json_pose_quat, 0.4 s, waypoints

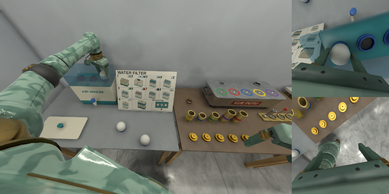R 385 -318 271, 0 0 -100, 0 -100 0, 110. L 534 524 245, 1 0 -100, 11 99 0, 66. Base. Head 24 48. Camera 136 32 640, 61 27 -74, 41 -91 0
{"right": {"position": [0.385, -0.318, 0.271], "rotation": [0.000, 1.000, 0.000, 0.000], "gripper": 0.110}, "left": {"position": [0.534, 0.524, 0.245], "rotation": [0.003, 0.053, 0.999, 0.002], "gripper": 0.066}, "base": [0.000, 0.000, 0.000], "head": [0.417, 0.837]}

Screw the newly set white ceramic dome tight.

{"left": {"position": [0.535, 0.524, 0.245], "rotation": [-0.001, -0.357, 0.934, -0.001]}, "base": [0.000, 0.001, 0.000]}
